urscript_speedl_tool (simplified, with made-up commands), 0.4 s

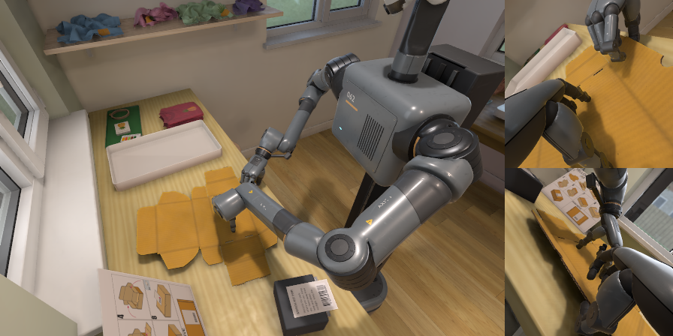R -19 761 680, -20 94 -28, -55 -35 -76, 22, tips 18 20 107, 26 72 109, 6 44 75, -13 40 67. L -106 769 564, -1 100 1, 38 1 -93, 70, tips 18 13 121, 29 -103 124, 6 -44 75, -13 -40 67. Base. Camera 783, -1 69 73, 100 2 0

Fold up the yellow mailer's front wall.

right: speedl(in_tool([-0.057, 0.054, -0.034, 0.14, -0.22, 0.68]), a=5)
right: rq_move(200)
right: set_thumb([0.000, 0.000, 0.000])
right: set_index([0.000, 0.000, 0.000])
right: set_middle([0.000, 0.000, 0.000])
right: set_ring([0.000, 0.000, 0.000])
left: speedl(in_tool([-0.001, 0.000, 0.005, 0.00, 0.00, 0.00]), a=5)
left: rq_move(107)
left: set_thumb([0.000, 0.000, 0.000])
left: set_index([0.000, 0.000, 0.000])
left: set_middle([0.000, 0.000, 0.000])
left: set_ring([0.000, 0.000, 0.000])
set_base([0.000, 0.000, 0.000])
